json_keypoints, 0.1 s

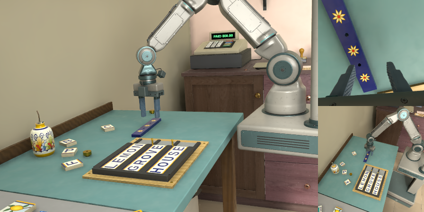R 511 220 67, 0 3 -100, -100 4 0, 54. Base. Camera -225 1309 398, 52 -82 -22, -85 -52 -8
{"arm": {"points": [511.1, 216.8, 186.9, 547.7, 218.5, 66.8, 474.1, 221.2, 67.0]}, "base": [0.0, 0.0, 0.000]}

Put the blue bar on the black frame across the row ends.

{"arm": {"points": [540.1, 200.1, 176.2, 576.9, 207.0, 56.4, 504.2, 194.8, 56.1]}}
